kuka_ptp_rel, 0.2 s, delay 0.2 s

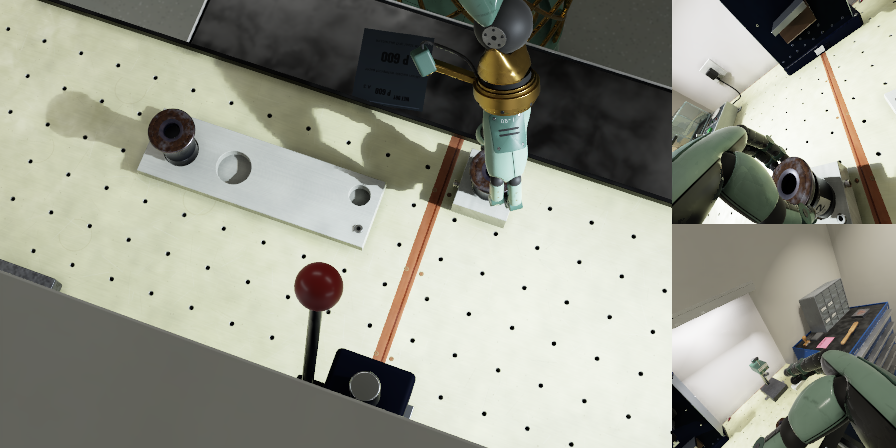R joints 159 18 78 114 82 45 -14, 338 112 440, 23 91 -36, 96 -28 -9, 81, tips 13 -10 103, 18 89 104, 3 90 105. L joints 112 9 -62 107 109 -28 -57, 291 503 85, -3 -5 -100, -24 -97 5, 43, tips 13 -9 105, 18 -65 105, 3 -64 105. Torso joints 774. Camera 573 786 1182, -9 -27 -96, -91 42 -3

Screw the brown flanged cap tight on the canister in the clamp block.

R: PTP_REL {A1 -0.08, A2 -0.22, A3 -0.02, A4 -0.20, A5 -0.03, A6 -0.02, A7 -0.01}
L: PTP_REL {A1 3.12, A2 4.73, A3 0.26, A4 -0.49, A5 5.33, A6 -4.19, A7 -18.52}
L: GRIP(28.1)
